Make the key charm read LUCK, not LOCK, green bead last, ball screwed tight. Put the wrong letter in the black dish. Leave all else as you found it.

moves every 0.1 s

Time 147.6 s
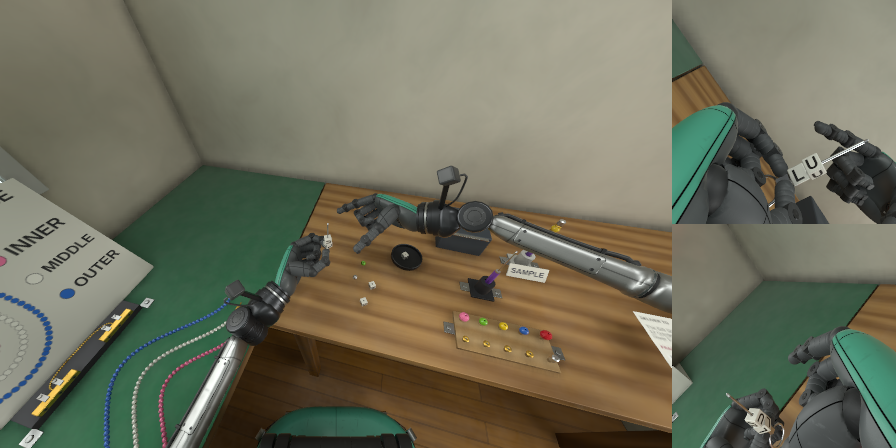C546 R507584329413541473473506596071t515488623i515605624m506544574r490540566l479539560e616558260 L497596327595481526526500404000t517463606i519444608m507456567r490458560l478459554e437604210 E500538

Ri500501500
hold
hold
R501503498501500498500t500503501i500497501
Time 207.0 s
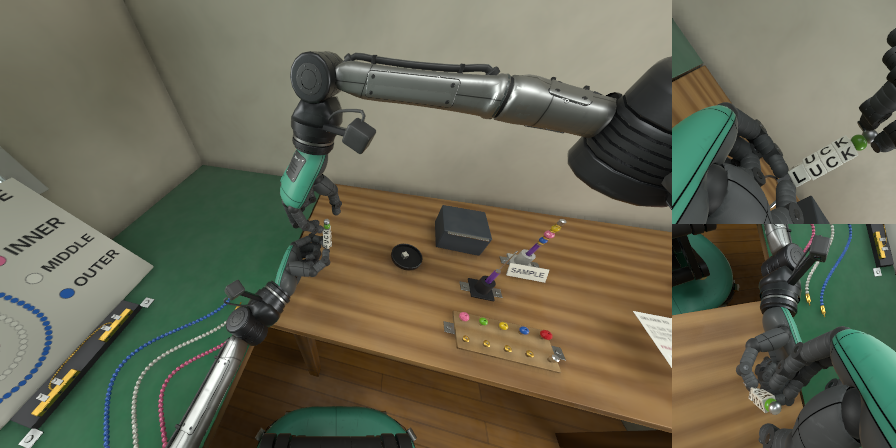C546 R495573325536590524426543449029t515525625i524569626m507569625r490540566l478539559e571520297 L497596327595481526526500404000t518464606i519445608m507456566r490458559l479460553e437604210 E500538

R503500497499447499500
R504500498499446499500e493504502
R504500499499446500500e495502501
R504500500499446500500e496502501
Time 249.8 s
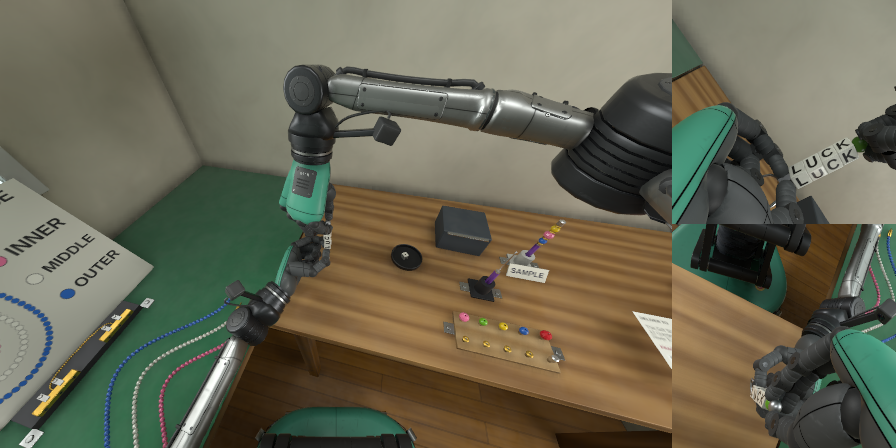C546 R496576326518590541463545419004t515536624i524557626m506554624r490540563l479539556e569523298 L497596327595481526526500404000t518464607i519445608m507455563r490457556l478458551e437604210 E500538

Rr500501498l500501498
hold
hold
R499500500500512501500t502509498i499494498m500499500r499501498l500500499
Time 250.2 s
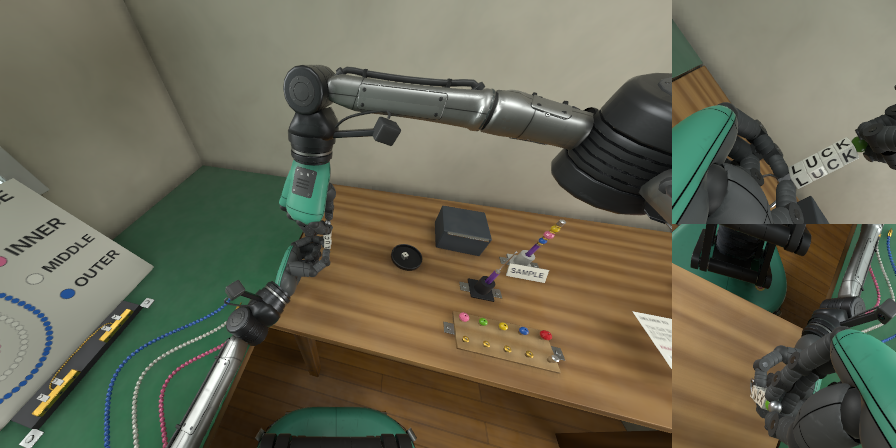C546 R496576326519590540461545419004t514536624i524556626m506554624r490541560l479540555e569523298 L497596327595481526526500404000t518464607i519445608m507455563r490457556l478458551e437604210 E500538

R498499500500525501500t502510497m500498500l500501498
R497499501500539501500r500501497
R497500502500549501500t503510497i498493498l500501498e505492498
R498500503500554502500i498492497m499497498r500501498
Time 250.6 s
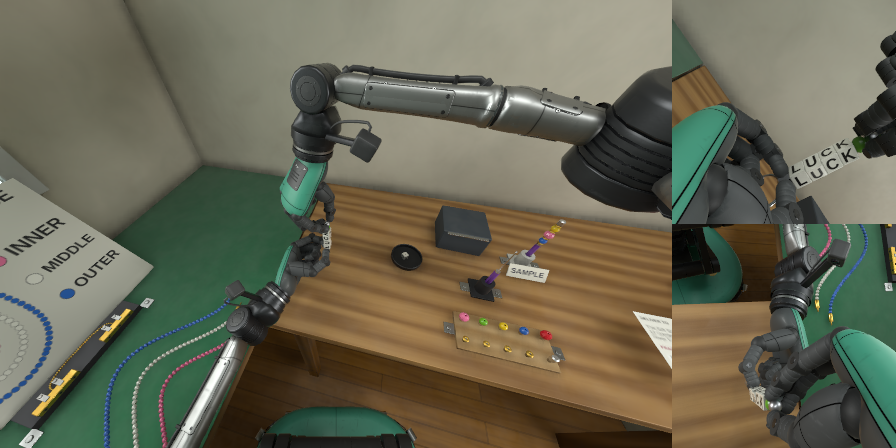C546 R495576326538590523422544456003t514537624i524556626m506554625r490542557l478542552e571522297 L497596327595481526526500404000t518463606i519445609m507455563r490457556l478458551e437604210 E500538

R498499503500554502500t504511497i498491497m499496498
R499499503500545502500t504512496r500501499l500500499
R500500503500533501500t504509497i498493497m500498499e506493497
R500500501500517500500
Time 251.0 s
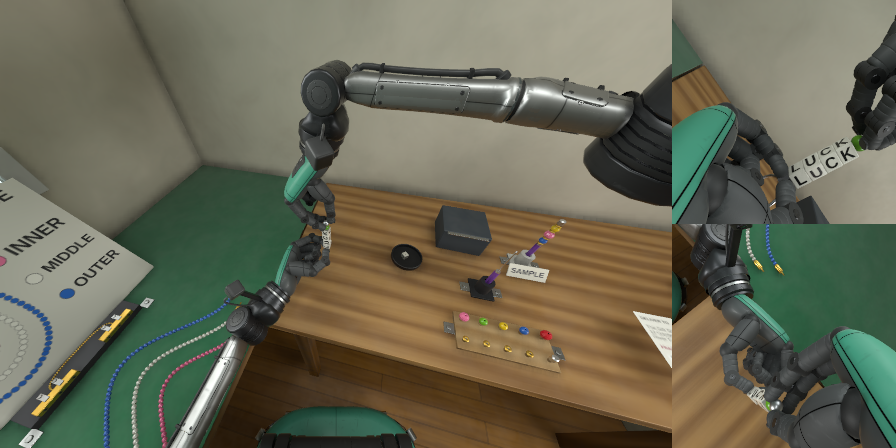C546 R495576326542591499410542507002t514537624i524556626m506553625r490543556l478542551e574519296 L497596327595481526526500404000t518463606i519445609m507455563r490457556l478458551e437604210 E500538

R499500500500506500500
hold
R500500500
R501500500501501500500
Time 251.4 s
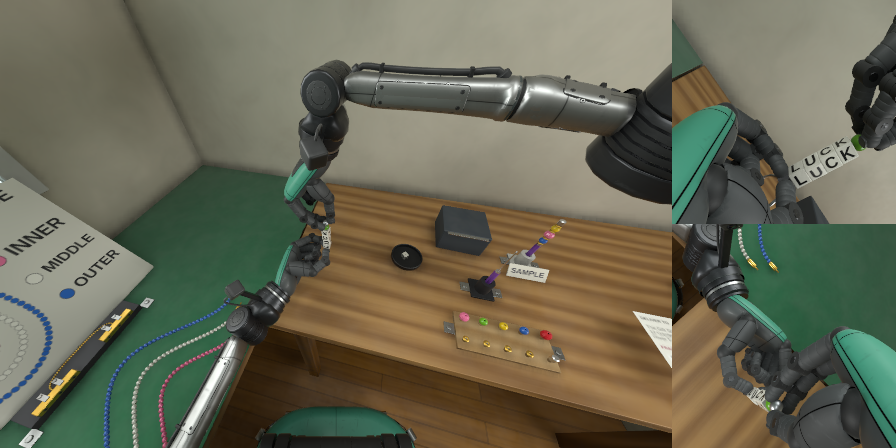C546 R495576326542591498410542508002t514537624i524556625m506553625r490543556l478542551e574519296 L497596327595481526526500404000t518463606i519445609m507455563r490457556l478458551e437604210 E500538

R501499500501508500500
R501499501500517500500
R501500502500528501500t505509497
R501500503501536501500e503490497
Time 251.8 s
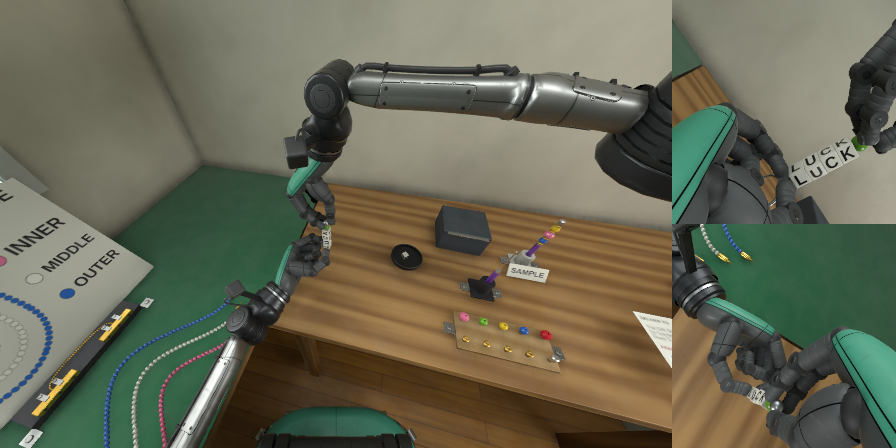C546 R495576326539591486416542535002t514537624i524556625m506553625r490543556l478542551e575518296 L497596327595481526526500404000t518463606i519445609m507455563r490457556l478458551e437604210 E500538

R501499502501533501500
R500499501500524501500
R500500500500513500500
hold
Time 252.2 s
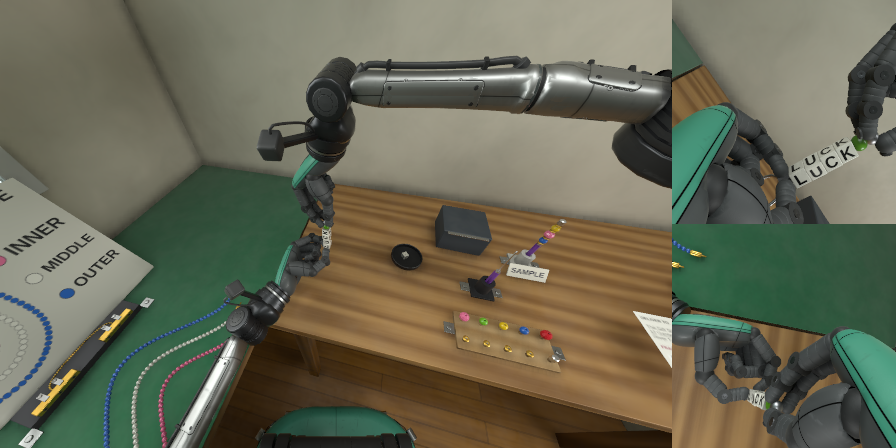C546 R495575326533591475430541559002t517537624i524555625m506554625r490543556l478542551e576515295 L497596327595481526526500404000t518463606i519445609m507455563r490457556l478458551e437604210 E500538

R500500500t501509498
hold
Rt500507498i499496498m500498499
Rt500502499i500499500m500499500
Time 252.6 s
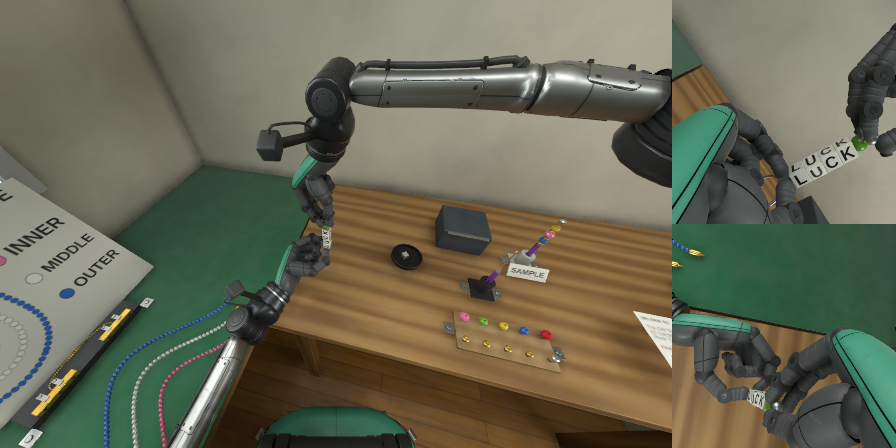C546 R495575326533591475430541559003t517537624i524555625m506554625r490543556l478542551e576515295 L497596327595481526526500404000t518463606i519445609m507455563r490457556l478458551e437604210 E500538

Rt500500499i500501500m500501500
Rt501499500i500502500
Rt501499500i500502500m500502500
Rt501498500i500503500m500503500
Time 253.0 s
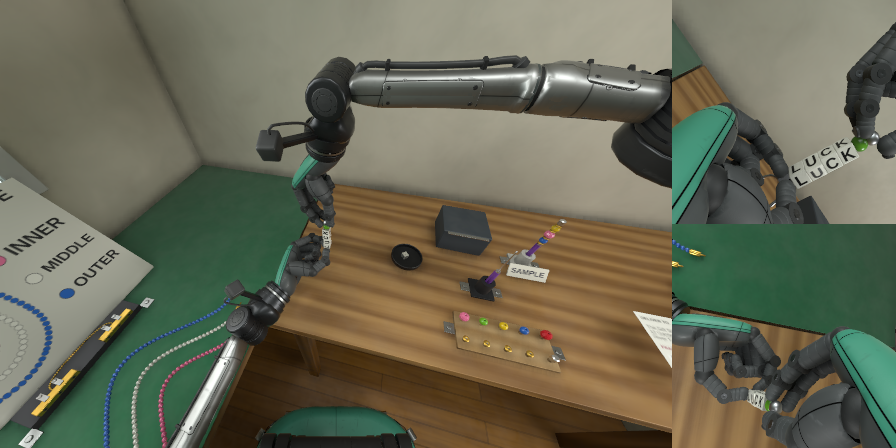C546 R495575326533591475430541559007t517534624i524557625m506556625r490543556l478542551e576515295 L497596327595481526526500404000t518463606i519445609m507455563r490457556l478458551e437604210 E500538

Rt500494500i500507500m500508500r500499501l500499501
Rt499490500i500511500m500512500r500498504l500500503
Rt498492500r500499503l500499503
Rr500499507l501497504
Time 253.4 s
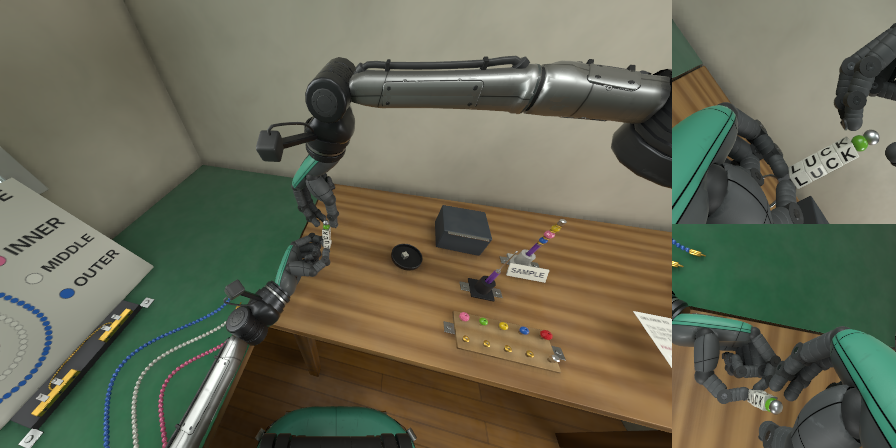C546 R495575326533591475430541559027t516526624i524568625m506568625r490541560l478541554e576515295 L497596327595481526526500404000t518463606i519445609m507455563r490457556l478458551e437604210 E500538

Rl501498505
hold
Rr500500502l500501503
hold
R500499500r500500501
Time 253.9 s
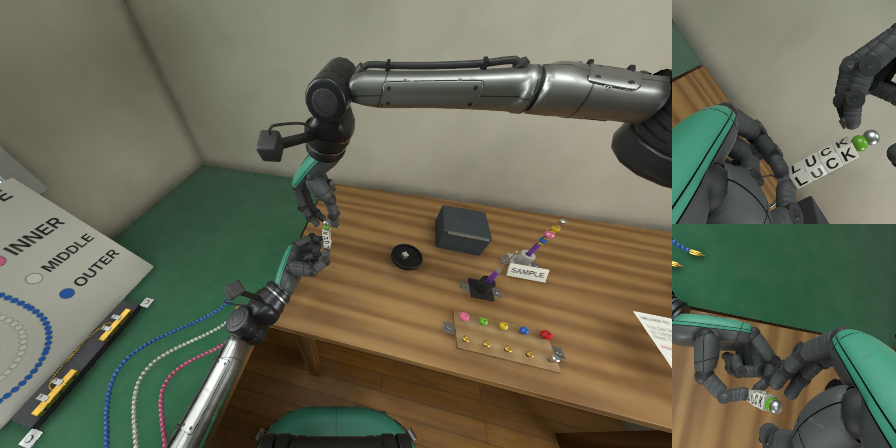C546 R495575326533591475430541559029t515525624i524568625m506569625r490540565l478539559e576515295 L497596327595481526526500404000t518463606i519445609m507455563r490457556l478458551e437604210 E500538

R500496500
R500493500
R500489499
R500487499
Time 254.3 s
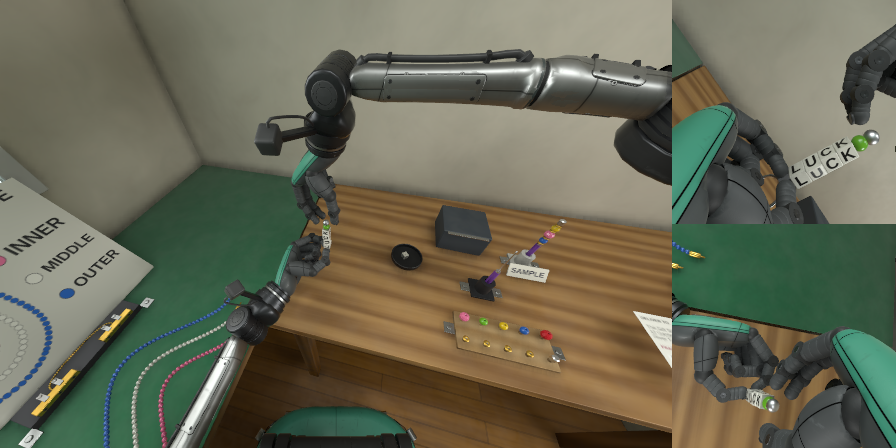C546 R495573326533591475430541559029t515525624i524568625m506569625r490541566l478540559e576514294 L497596327595481526526500404000t518463606i519445609m507455563r490457556l478458551e437604210 E500538

R500490499
Lt499496499i501506496
hold
hold
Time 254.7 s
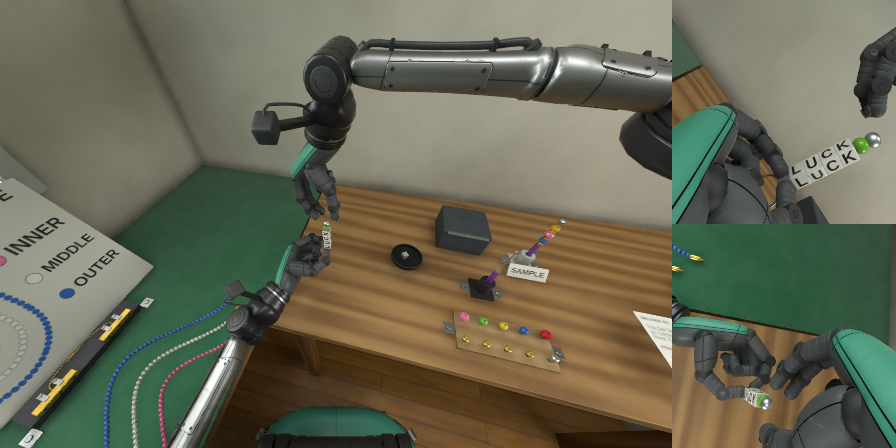C546 R495570326533591475430541559029t515525624i524568625m506569625r490541566l478540559e576513294 L497596327595481526526500404000t518464607i519445608m507455563r490457556l478458551e437604210 E500538

R502490500t500494500i500507500m501506500
R508480500501501501500e506490495 Lt500496498i501505496m500501501r500500501l501500501
R524477502505505503500e527487486 Lr500501501
R536481502509509505500m500502500 Lt500497498i501505497m500500502r500501502l501501502
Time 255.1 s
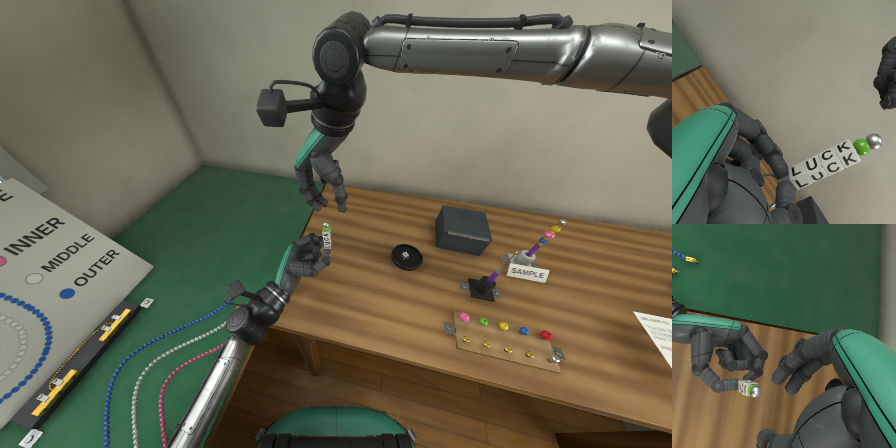C546 R500564327531592477431538562040t515519624i524575625m507574625r490541566l478540559e581510291 L497596327595481526526500404000t517464607i519445608m507456564r490457557l478458552e437604210 E500538

R528489501507507504500 Lm500500502e507501498
R511496500 Li501504497e514501497
R504499502502502501500 L500501501500500501500e514501497
R521494505509509504500 L499504502499500505500l500500501e497500501
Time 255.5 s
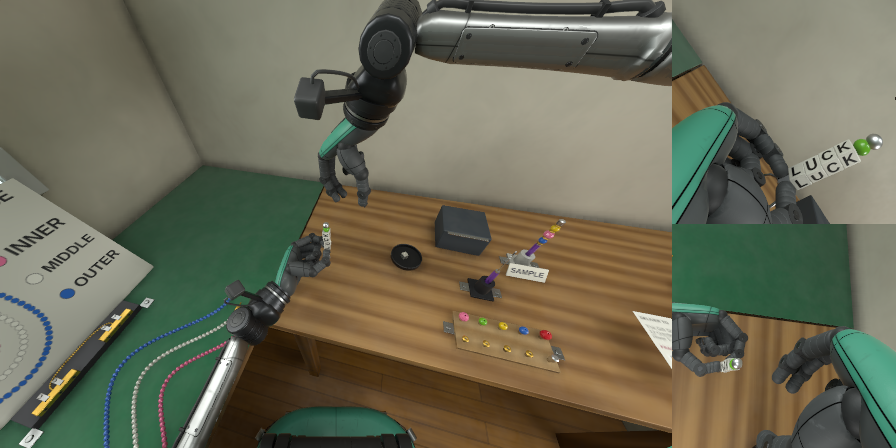C546 R507562327525595482434530569041t515519624i524575625m507575625r490541566l478540559e589509287 L497596327595482526526500404000t517464607i519445608m507456566r490458558l479459553e441604209 E500538

R543489508518517509500 L500508503497500510500m500500501r500500501e475499507
R550486511522521512500 L501509503495500516500i501504498e456496514
R546487514523521512500 L502509502495501518500e463496513
R543487519523522512500 L499508503495500520500e493500505
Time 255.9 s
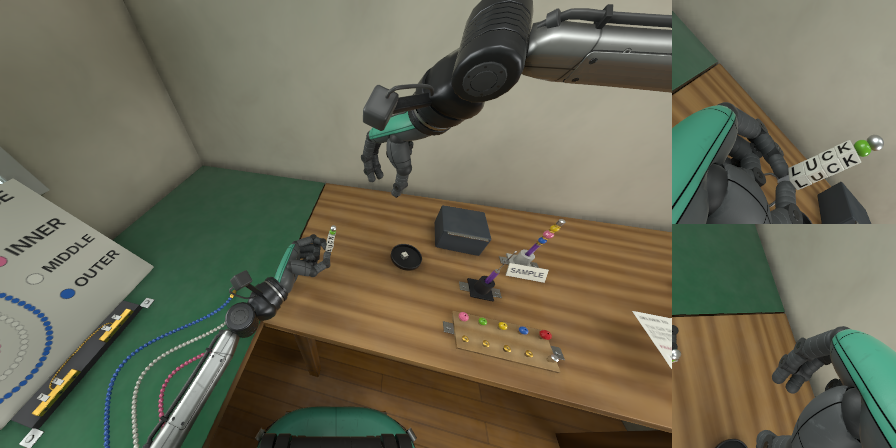C546 R524557333508599506454498589041t515519624i524575625m507575625r490541566l478540559e609512273 L497601328597502526526500403000t517464607i519445608m507456567r490458559l478459554e428603213 E500538

R544486523524523513500 L498510504494500522500e515504500
R544486523523521512500 L498511505493500524500e517504503
R541488522520518510500 L500511505493500525500t500496498i500505497m500500499r500500499e508503510
R533490520514514507500 L500509504494500525500t501495498m500500498r500500498l500499499e499502516
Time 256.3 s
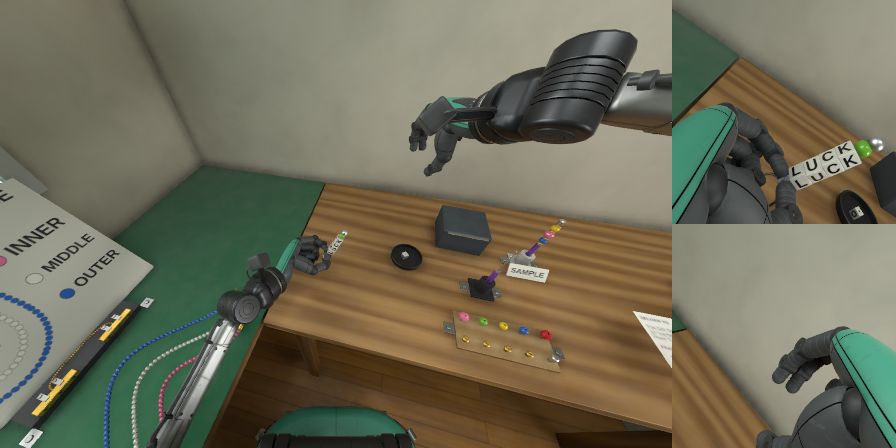C546 R542551344498593537486463592041t515519624i524575625m507575625r490541566l478540559e620519259 L497606330590536524526500403000t517464607i519445608m507456566r490458559l478459554e432604215 E500538

R524493516509509504500 L499509504494500525500t501494498i501506497l500499498e493501521
R515496510505505502500 L498509504494499524500t501494497m500499498r500499498e495501524
L499509504494499524500t501493497i502507496m500499498r500499498
L500509503493500525500l500500499
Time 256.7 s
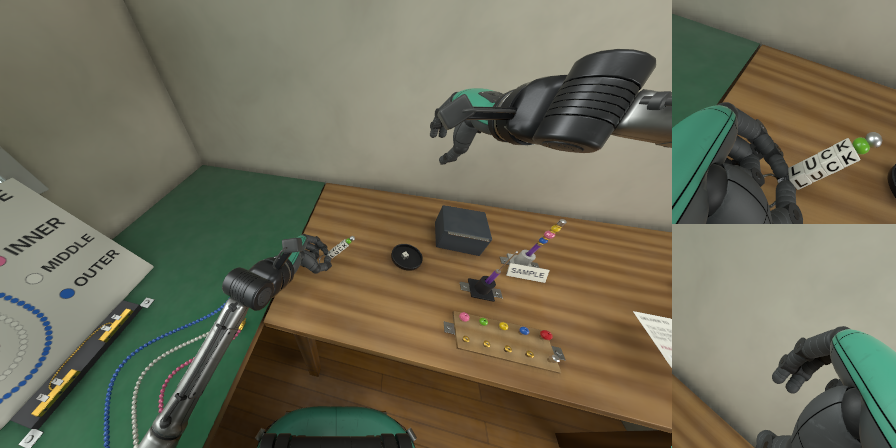C546 R549549349497589545496455589041t515519624i524575625m507575625r490541566l478540559e622522255 L496612331572566520527500404000t518464607i519445608m507455564r490457557l478458552e432605224 E500538

R500499500 L501508504493501525500e500499533
L500509504494501524500e496496536
L499510504494500524500e502496533
L500511502493500524500e509497531
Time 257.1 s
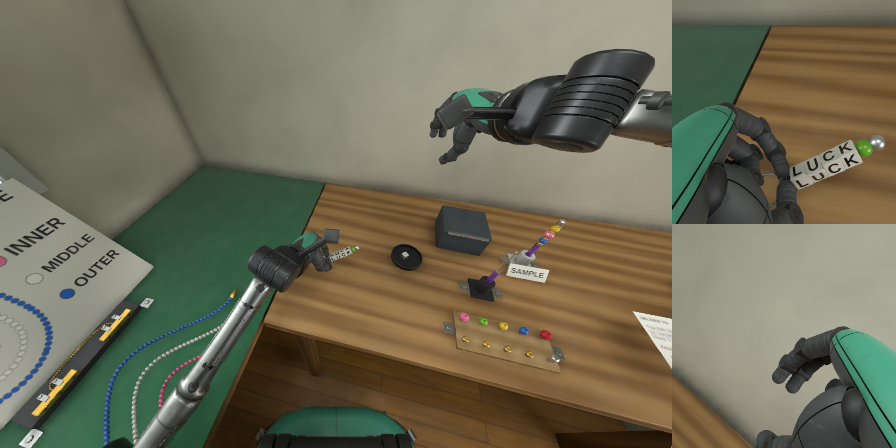C546 R549549349497589545496455589041t515519624i524575625m507575625r490541566l478540559e622522256 L495617333545589512526500404000t518464607i520445608m507455563r490457556l478459551e432604237 E500538

L502512502493500524500e505493536
L501514502494501521500e502492533
L500518503496500517500e504494522
L500518501497500511500
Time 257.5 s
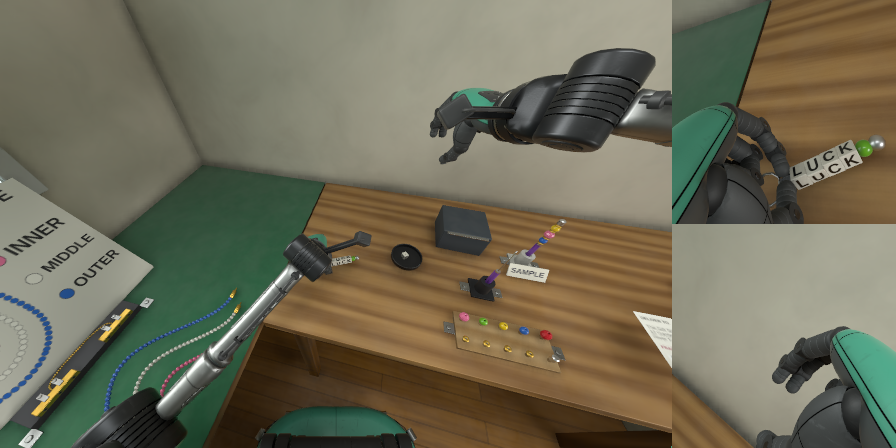C546 R549549349497589545496455589041t515519624i524575625m507575625r490541566l478540559e622522256 L494623333516599504527500404000t518464607i520445608m507455563r490457556l478459551e434601249 E500538

L500514500t500495497i499505497
L500510500t500496498i499503498m500501501r500500501l501500501
L500508500m500501502r500501502
L500505500m500501503l501501502
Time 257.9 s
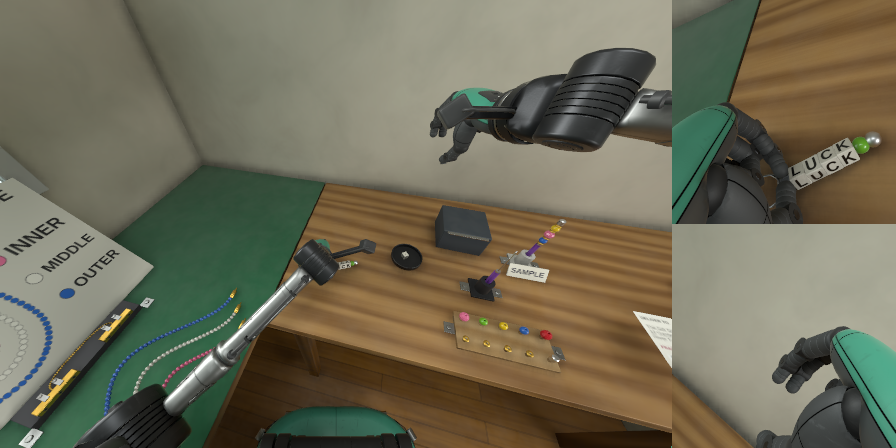C546 R549549349497589545496455589041t515519624i524575625m507575625r490541566l478540559e622522256 L494628334512599503526500404000t518464607i519445608m507456564r490457557l478459552e435602250 E500538

Lr500501502
R500500500 Lt501495497
Li501504498r499500500
Lt501494497i501505498m500499498r499499498l500499499
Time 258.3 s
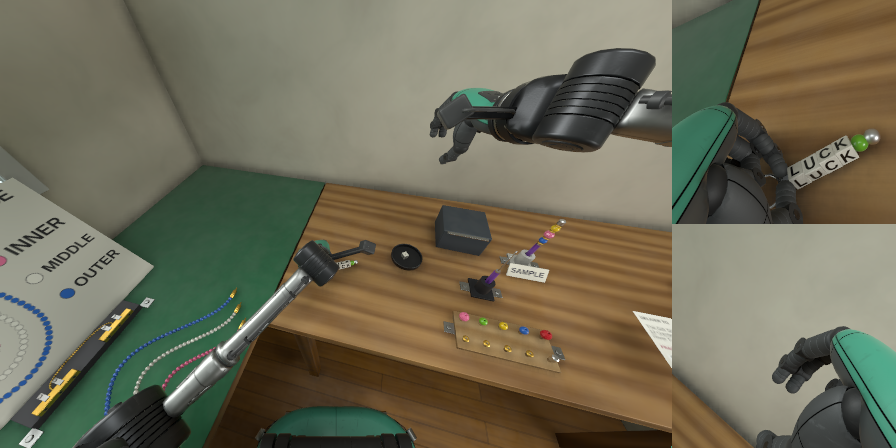C546 R549549349497589545496455589041t515519624i524575625m507575625r490541566l478540559e622522256 L494629334512599503526500404000t518464606i519445608m507456566r490458559l479460553e435602250 E500538

Lr500499498
Lt501493497i501506498
Lt500497499i500503499
Lt500501500i500500499m500501501r500501501l500501501
